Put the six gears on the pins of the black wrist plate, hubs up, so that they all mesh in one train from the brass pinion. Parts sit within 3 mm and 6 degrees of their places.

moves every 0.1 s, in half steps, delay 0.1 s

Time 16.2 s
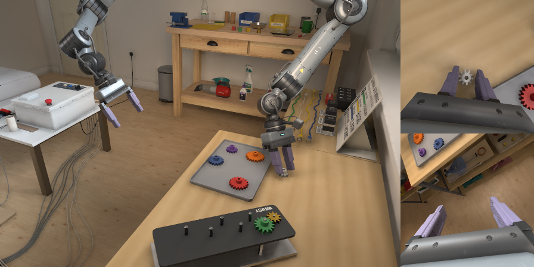C528 R441614489552584484438524425094e394535569 L570638448525586455413500452036e612524500

L498500501500500500464
hold
hold
hold
hold
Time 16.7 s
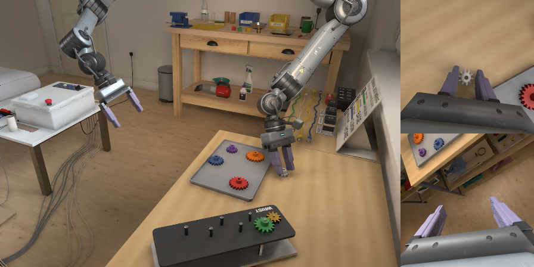C528 R441614489552584484438524425094e394535569 L570638448525586455412500452034e612524500

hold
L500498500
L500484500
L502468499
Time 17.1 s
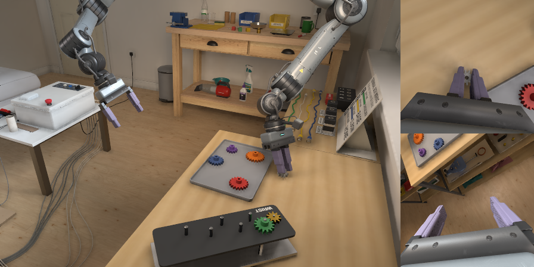C528 R441614489552584484438524425094e394535569 L570638448525586455413500452017e612524500

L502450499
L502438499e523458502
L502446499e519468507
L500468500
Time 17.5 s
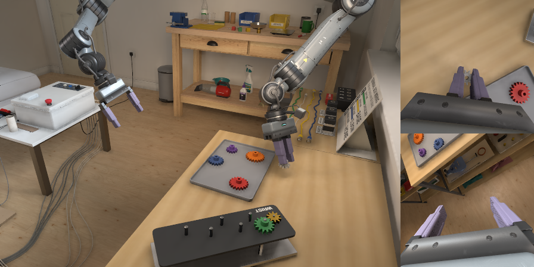C528 R441613489552584484438524425094e394535569 L570628448525586455412500452018e616517499

L500486500
hold
hold
L500500500
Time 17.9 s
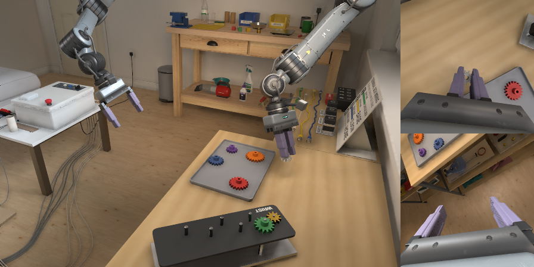C528 R441614489552584484438524425094e394536569 L570623448525586455412500452017e617514500

L499500498500502500500
L492498488500508500500
L485496474500514500500
L471490449500524500500
L455486426500534500500
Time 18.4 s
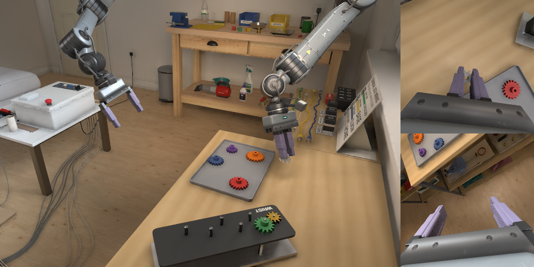C528 R441614489552584484438524425094e394535569 L569623446522586454410500457017e617514498

L443482405500540500500
L437480393500540500500
L435480389501540502500
L434480390501540502500e465524459
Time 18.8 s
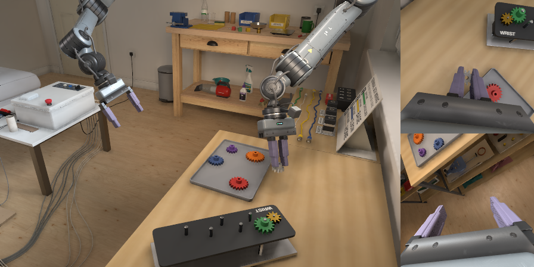C528 R441614489552584484438524425094e394536569 L557619426509586449401501484017e612514488

L434480390500540500500e459528460
L435480392500540500500e452528456
L439480396500536500500e448528456
L444484407501532502500e445528460
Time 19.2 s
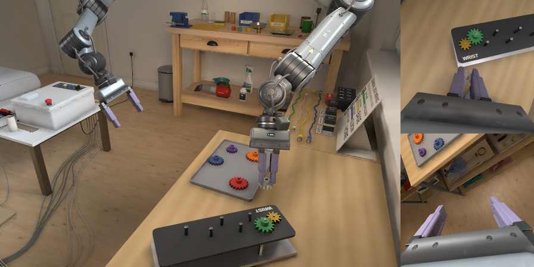C528 R441614489552584484438524425094e394535569 L543615401493586449401501514017e603520479

L454492422501520502500
L465500441500510500500
L478506464
L490510480
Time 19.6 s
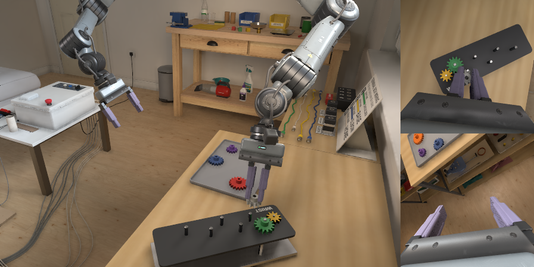C528 R441614489552584484438524425094e394535569 L533613385485586452405500530017e591526471

L498512492
L499510498
hold
hold
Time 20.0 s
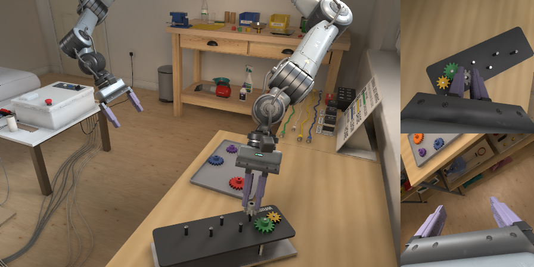C528 R441614489552584484438524425094e394535569 L531615381484586452405500531017e588528470

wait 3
L501502502
L501504502
L500508500
L500510500
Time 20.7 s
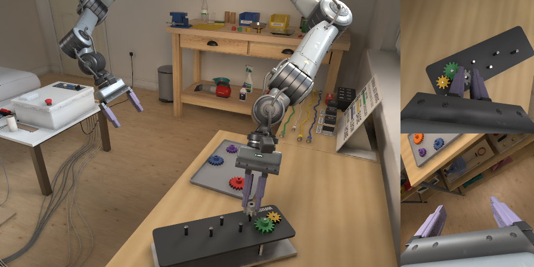C528 R441614489552584484438524425094e394535569 L531616381484586452405500531017e588528470

L500510500
L500512500
L500512500
L500512500
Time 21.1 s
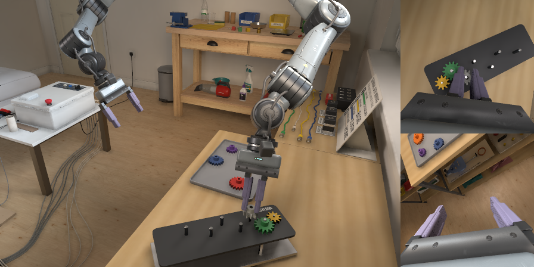C528 R441614489552584484438524425094e394535569 L531618381484586452405500531017e587530470

L500512500
L500510500
L500510500
L500512500
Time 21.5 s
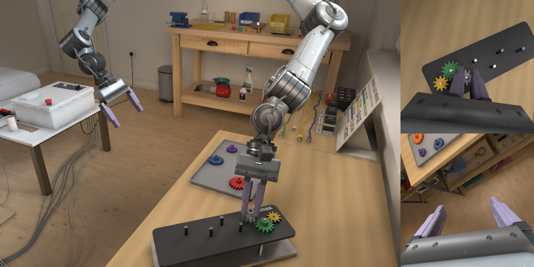C528 R441614489552584484438524425094e394535569 L531621381484586452405500531017e586531470

L500510500500500500510
L500506500500500500509
hold
hold
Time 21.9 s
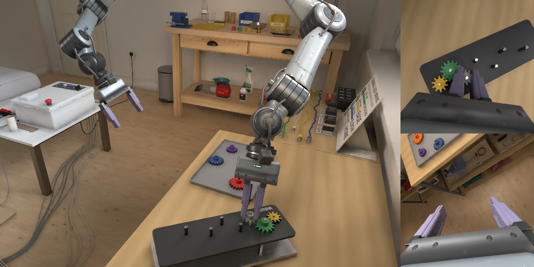C528 R441614489552584484438524425094e394535569 L531623381484586452405500531017e585531470

hold
hold
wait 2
L500488500
L500474504
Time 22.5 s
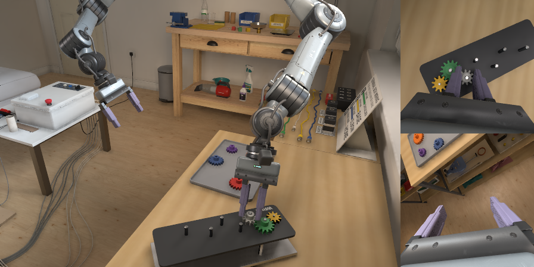C528 R441614489552584484438524425094e394535569 L531623381484586452405500531026e585532470

L500464529
L501466557500498500510
L503488589500494500500e555480536
L501508613498490501500
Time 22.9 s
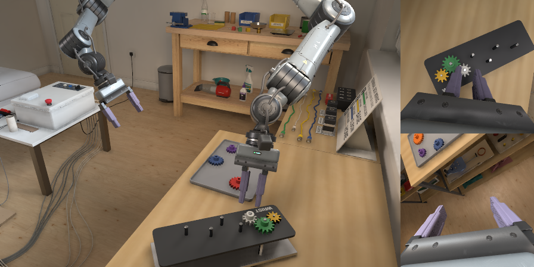C528 R441613488552584484438524425094e394535569 L531616388485586451405500530026e592527472

L500522624498488501500
L501526622500486500500
L502526610500486500500
L501528599500486500500
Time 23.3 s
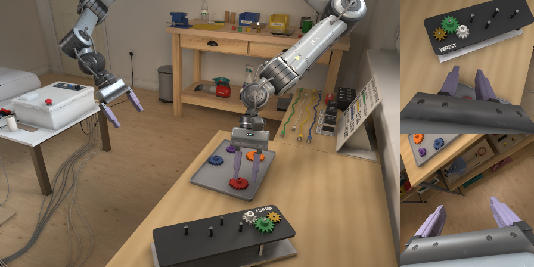C528 R441614489552584484438524425094e394535569 L531619413489586450402500522036e602524481

L501530580498486501500
L501530557498486501500
L502526532500490500500
L502520513500494500500
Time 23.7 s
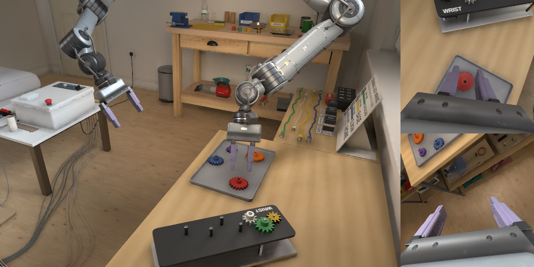C528 R441614489552584484438524425094e394535569 L532626431494585448401500511036e604527488

L499510503500496500500
hold
hold
hold
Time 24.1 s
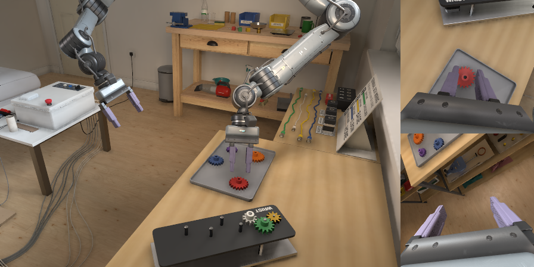C528 R441614489552584484438524425094e394535569 L532628433496585448400500507036e603529489

hold
L502514499
L502526499
L501532502
L498532501
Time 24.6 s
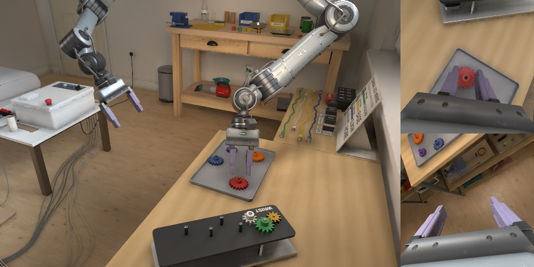C528 R441614489552584484438524425094e394535569 L532631433496585448400500508036e602531489

L498526501
L500516500
L500508500
L500502500
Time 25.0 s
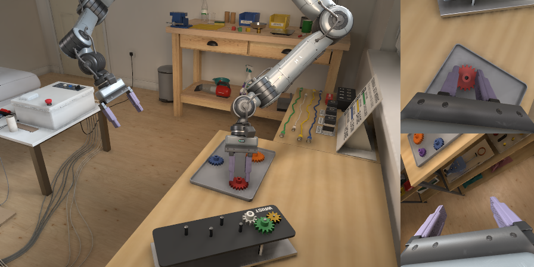C528 R441614489552584484438524425094e394535569 L532637433496585448400500508036e599534490

hold
L500500500499500498464
hold
L500500500
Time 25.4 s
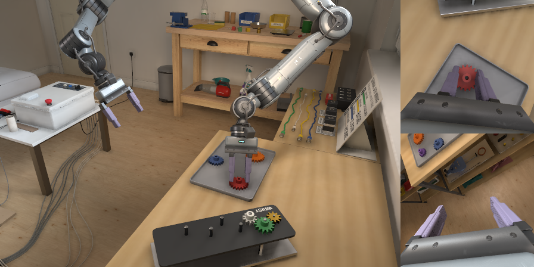C528 R441614489552584484438524425094e394535569 L532637433496585448400501508036e599534490

hold
hold
hold
L500496500
L500484500e509494505
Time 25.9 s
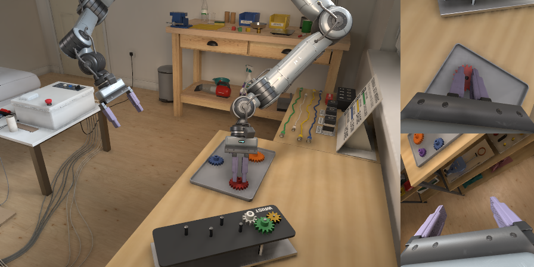C528 R441614489552584484438524425094e394535569 L532637433497585448400501508017e599534490

L500468500
L500450500
L499436498
L501446497
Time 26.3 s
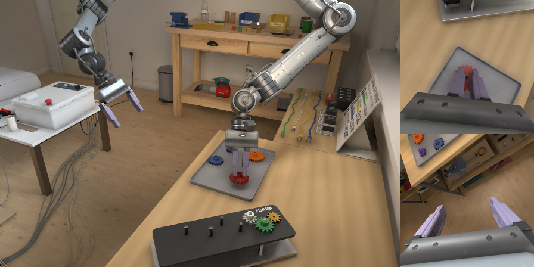C528 R441614489552584484438524425094e394535569 L532630433496585448400501508017e602531490

L500468500
L498486501
hold
hold
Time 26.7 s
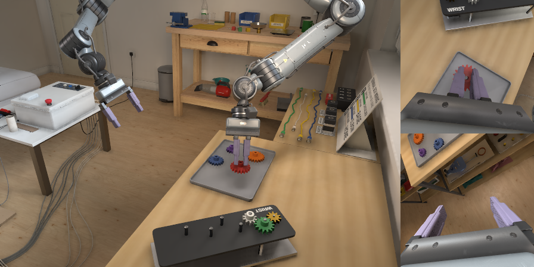C528 R441614489552584484438524425094e394535569 L532622433496585448400501508017e605526488

hold
hold
L498498487
L497494470500502500500
L495486443501506502500
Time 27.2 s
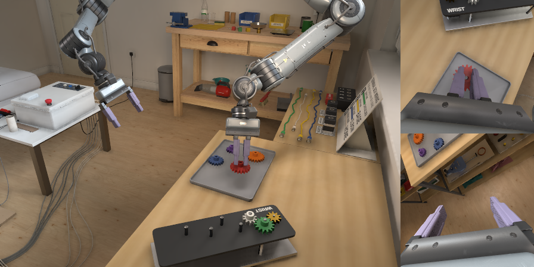C528 R441614489552584484438524425094e394535569 L532622432497585448400501508017e605526488

L492482419501508502500
L489478394500506500500
L486474383500506500500e460522468
L485470376500506500500e453522463
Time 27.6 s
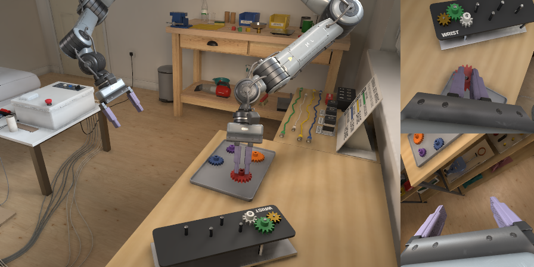C528 R441614489552584484438524425094e394535569 L530619415494585448401500512017e601528484

L488472377500506500500e445516455
L487476382500506500500e442512453
L486482393500506500500
L490492414
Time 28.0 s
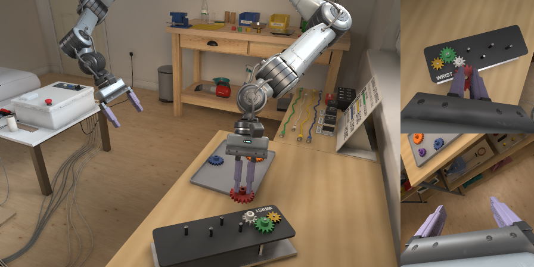C528 R441613489552584484438524425094e394535569 L527613388491585449401500517017e589532474

L493504435500502500500
L497514461
L498516483
L501514497
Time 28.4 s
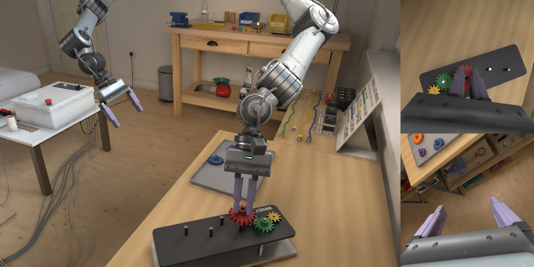C528 R441614489552584484438524425094e394536569 L525613374490586449402500519017e578533467

L500510500
hold
hold
hold
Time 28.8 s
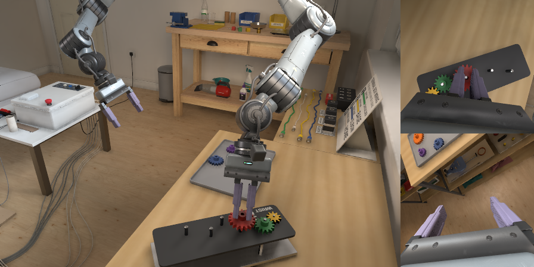C528 R441614489552584484438524425094e394536569 L525615373490585449402500519017e577534467

hold
L500502500
L500504500
L500508500
L500510500
L500510500498500501500
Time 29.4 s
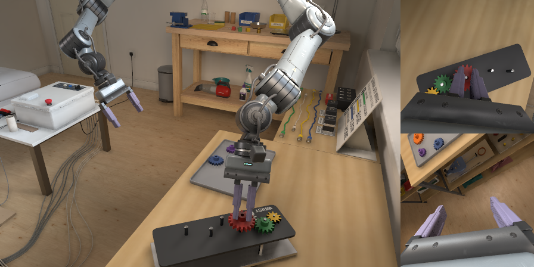C528 R441614489552584484438524425094e394536569 L525616373490585449402500519017e577534467

L500510500
L501514502
L500512500
L500510500
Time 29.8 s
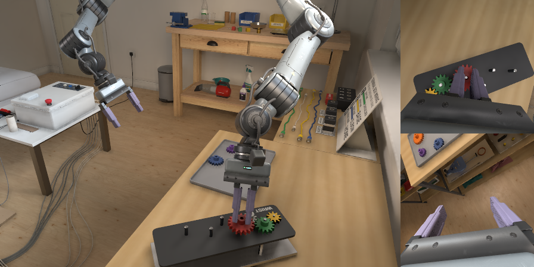C528 R441614489552584484438524425094e394536569 L525619373490585448402500519017e576535467

L500510500
L500510500
L500512500
L500512500
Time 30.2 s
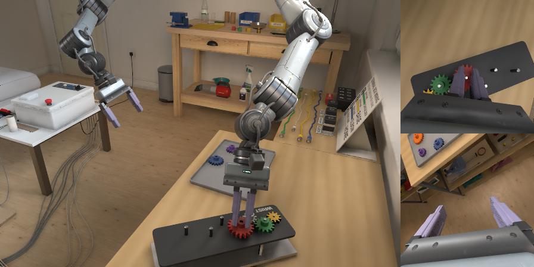C528 R441614489552584484438524425094e394536569 L525621373490585448402500519017e575535467

L500508500500500500510
hold
hold
hold
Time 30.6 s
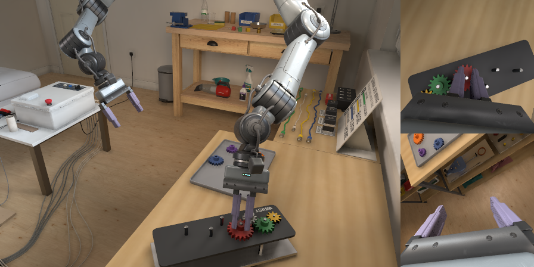C528 R441614489552584484438524425094e394536569 L525623373490585448402500519017e574536467

hold
hold
hold
hold
L500488500
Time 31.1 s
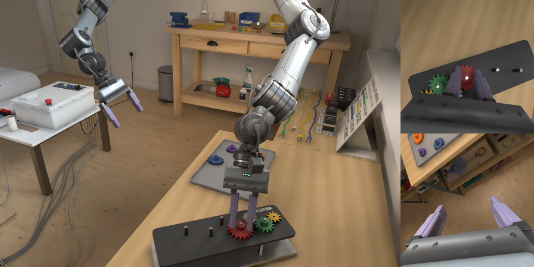C528 R441614489552584484438524425094e394536569 L525623373490585448402500519027e574536467

L500474504
L502462528
L504462558500500500510e558490528
L507478592e568490540
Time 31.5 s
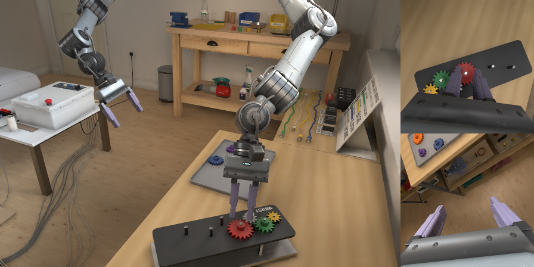C528 R441613488552584484438524425094e394536569 L525618375490585448402500519027e579534468

L506498615502502499500e572484548
L507508625502504499500e568478545
L505512626502506499500e562474541
L505514626502506499500e556472538
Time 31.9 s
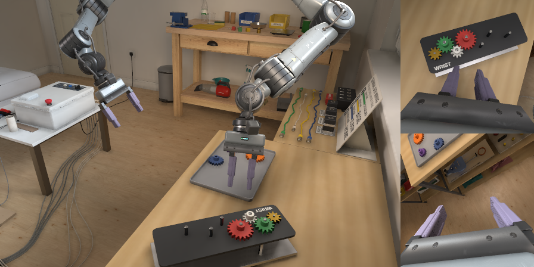C528 R441613489552584484438524425094e394535569 L526615398490585449402500520035e594530478

L505514626502506499500e549470532
L505514626503506501500e543470528
L505514626501506502500e535474527
L507514625500506500500
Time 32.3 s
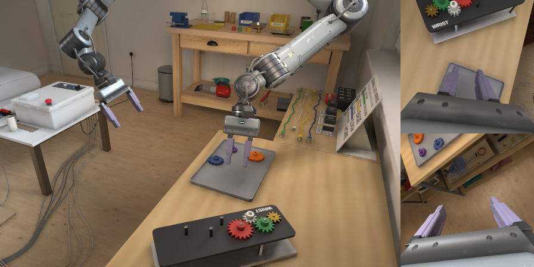C528 R441614489552584484438524425094e394535569 L528618427487586451403500525037e605524485

L505514626502506499500
L504512624502506499500
L506512624500506500500
L506514615500506500500
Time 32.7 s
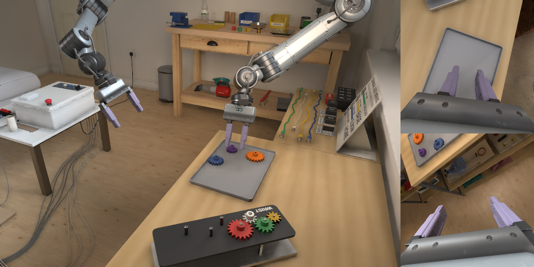C528 R441614489552584484438524425094e394535569 L529621454485587452404500529037e610521491

L506518604500506500500
L504522582500504500500
L503524561500504500500
L501524535
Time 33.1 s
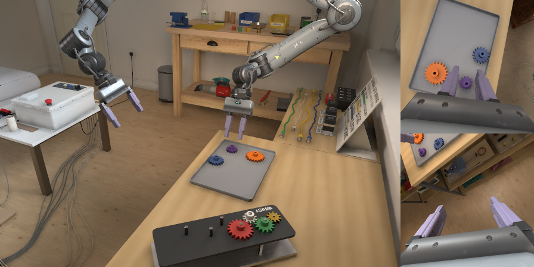C528 R441614489552584484438524425094e394535569 L530625479483587453406500534037e610527501

L500520513500502500500
L497510504
hold
hold
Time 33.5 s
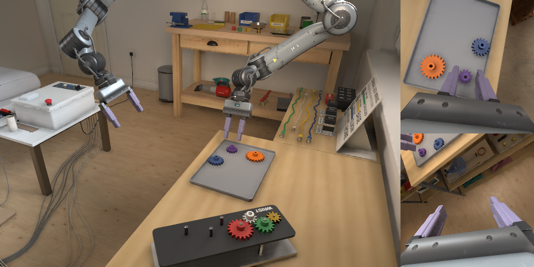C528 R441614489552584484438524425094e394535569 L530629482483587453406500535037e609530504

L502500499
L502502499
L500512500
L500524500
L500532500
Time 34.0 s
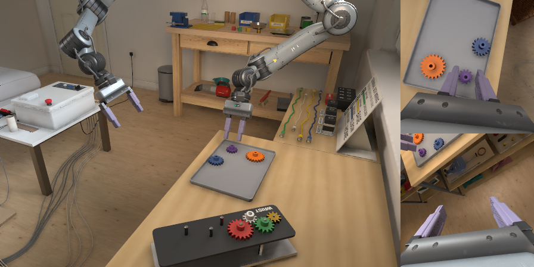C528 R441614489552584484438524425094e394535569 L530629482483587453406500535037e609530505

L498534501
L500526500
L500516500e496508511
hold
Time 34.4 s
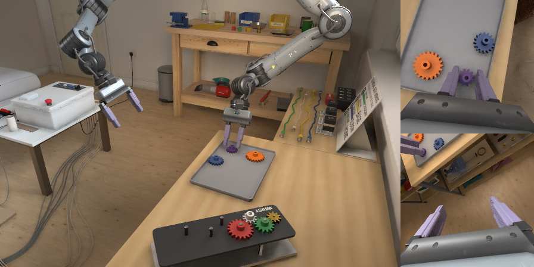C528 R441614489552584484438524425094e394535569 L530636482483587453406500535037e607533506

hold
L500500500
L500500500500500500464
hold
hold
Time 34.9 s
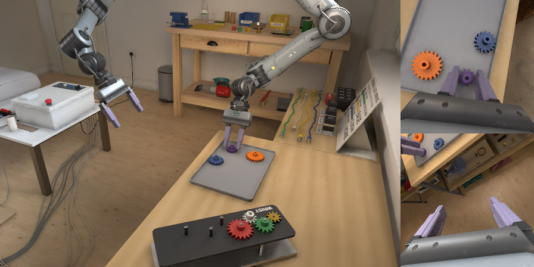C528 R441614489552584484438524425094e394535569 L530637482483587453406500535037e607534507

hold
hold
hold
L500492500
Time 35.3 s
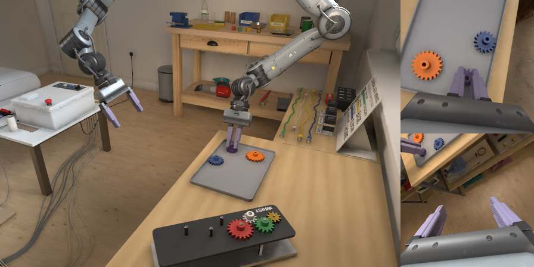C528 R441614489552584484438524425094e394535569 L530637482483587454406500535017e607534507

L500478500
L500458500
L500440500
L502440499
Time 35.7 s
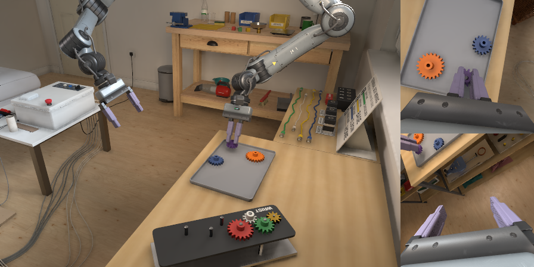C528 R441614489552584484438524425094e394535569 L530630482483587454406500535017e608531506

L499458498
L499478498
L500492500
L500498500
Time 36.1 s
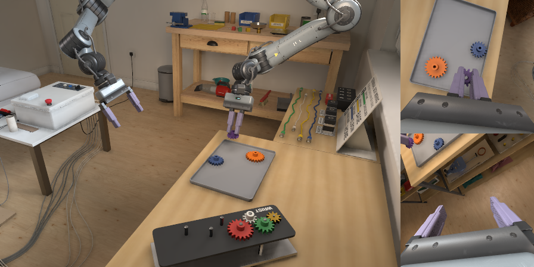C528 R441614489552584484438524425094e394535569 L530623482483587454406500535017e611527503

hold
hold
L498500486
L496498469500498500500
L492494442
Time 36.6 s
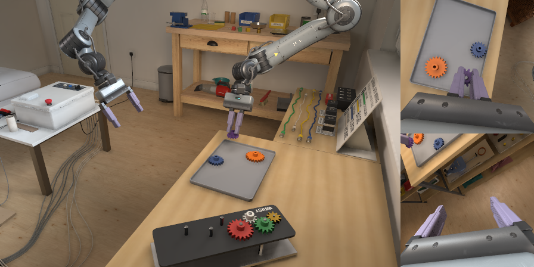C528 R441614489552584484438524425094e394535569 L530622482483587454406500535017e611527503

L487490418502496499500
L484488392502494499500
L482486380500494500500e493484457
L482486375500494500500e487496468
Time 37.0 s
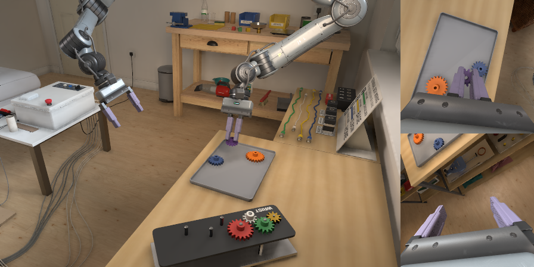C528 R441614489552584484438524425094e394535569 L527621464485587453405500532017e610523493

L482486375e479510475
L481486374502496499500e470526479
L481486374502494499500e461536479
L482486375500494500500e452538474
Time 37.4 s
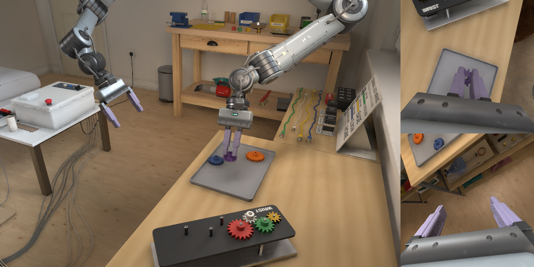C528 R441614489552584484438524425094e394535569 L524618439486587452404500529017e605525487

L482486375500494500500
L480486374500494500500
L480486374500494500500
L481488383500496500500
